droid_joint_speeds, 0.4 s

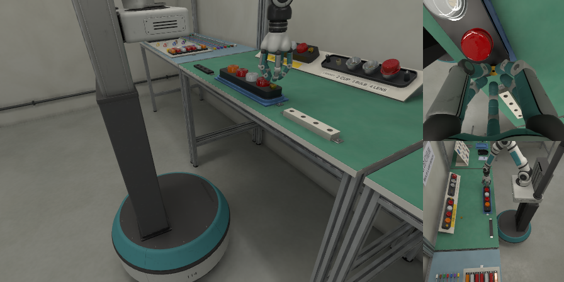R joints 26 34 123 0 22 54, 440 -184 897, 0 0 -100, 17 -99 0, 23, tips 0 -20 146, 18 -7 146, 14 13 146, -12 16 146, -19 -5 146. Torso joints 771. Base. Camera -92 -882 1167, 31 79 -53, 92 -39 -6

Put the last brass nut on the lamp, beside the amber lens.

[-0.43, -0.04, -0.09, -0.02, 0.12, -0.14, 0.76, 0.000, -0.011, 0.000, 0.011, -0.003, 0.000, 0.003, 0.012, -0.001, -0.006, 0.009, 0.002, -0.010, -0.006, -0.001, 0.000, 0.000, 0.000, 0.000]
